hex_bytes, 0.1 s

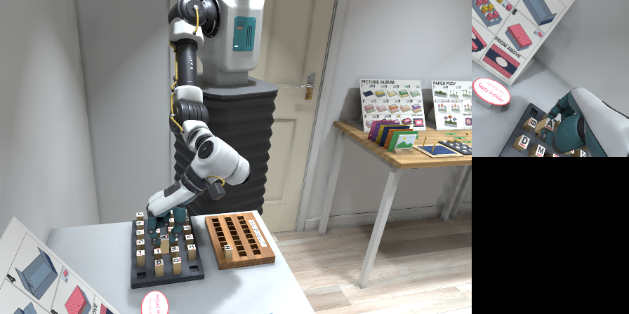R -125 491 616, -4 100 -2, -96 -5 -26, 5, tips 15 33 124, 16 61 125, 6 44 64, -10 42 57, -22 41 52. Base. Camera 578, 3 41 91, 100 -7 0

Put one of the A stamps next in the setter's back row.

7B66C87F5800800800FFF80080080080080080080080C7FA800800800800800800800800800
